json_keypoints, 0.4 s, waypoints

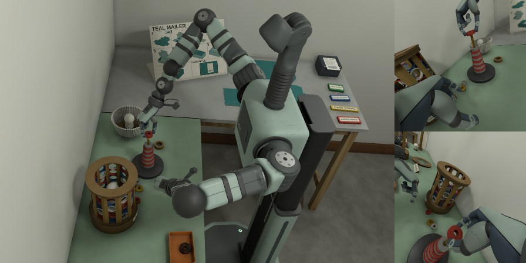R 436 -201 211, -12 23 -97, 88 47 0, 17, tips 12 19 104, 12 59 105, 5 38 52, -8 36 47. L 369 -9 118, -23 -39 -89, -87 50 1, 38, tips 13 -5 104, 13 -74 106, 5 -36 62, -8 -34 55. Base. Camera 495 928 1368, -16 -69 -70, -99 11 11
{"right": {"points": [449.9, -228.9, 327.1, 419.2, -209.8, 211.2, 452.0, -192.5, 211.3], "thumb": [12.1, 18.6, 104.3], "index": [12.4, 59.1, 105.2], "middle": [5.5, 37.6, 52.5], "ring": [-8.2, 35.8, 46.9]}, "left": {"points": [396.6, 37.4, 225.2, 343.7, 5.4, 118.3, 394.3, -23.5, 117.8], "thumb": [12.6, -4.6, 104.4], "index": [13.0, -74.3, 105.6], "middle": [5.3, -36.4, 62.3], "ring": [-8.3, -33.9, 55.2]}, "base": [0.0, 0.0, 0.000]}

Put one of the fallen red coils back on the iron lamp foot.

{"right": {"points": [450.2, -230.0, 320.2, 426.2, -207.5, 204.3, 445.8, -197.2, 204.3], "thumb": [13.4, 28.9, 102.0], "index": [14.7, 48.3, 103.0], "middle": [5.5, 37.7, 53.3], "ring": [-8.1, 35.4, 47.3]}, "left": {"points": [396.6, 37.4, 225.2, 343.7, 5.3, 118.3, 394.3, -23.6, 117.9], "thumb": [12.5, -4.9, 104.4], "index": [13.1, -74.1, 105.5], "middle": [5.3, -36.3, 61.6], "ring": [-8.3, -33.7, 55.1]}, "base": [0.1, 0.0, 0.000]}
